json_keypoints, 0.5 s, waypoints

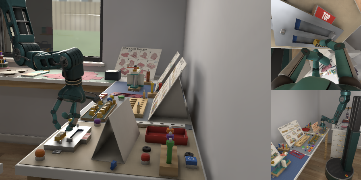R 297 -322 47, -23 -33 -91, -43 -81 40, 32, tips 0 30 107, 19 11 152, -19 11 153. Base. Camera 282 -1251 372, 27 94 -20, 96 -27 4
{"arm": {"points": [325.2, -282.5, 156.8, 308.3, -301.5, 36.7, 285.9, -343.3, 57.6], "thumb": [0.0, 29.6, 106.7], "index": [18.6, 10.7, 152.4], "middle": [-18.7, 10.8, 152.6]}, "base": [0.0, 0.0, 0.000]}

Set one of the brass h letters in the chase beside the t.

{"arm": {"points": [391.5, -175.0, 177.1, 377.4, -196.1, 57.0, 356.5, -238.5, 78.0], "thumb": [0.0, 29.7, 106.1], "index": [18.1, 10.6, 153.1], "middle": [-18.6, 10.5, 152.6]}}
